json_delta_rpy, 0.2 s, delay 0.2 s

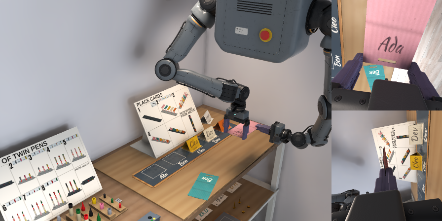R 243 73 184, 1 100 -1, 0 -1 -100, 0. L 94 118 193, 0 0 -100, 0 -100 0, 90. Base. Camera -1274 -601 1004, 70 58 -42, 65 -76 1

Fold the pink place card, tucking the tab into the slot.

{"left": {"grip": 1.00}}
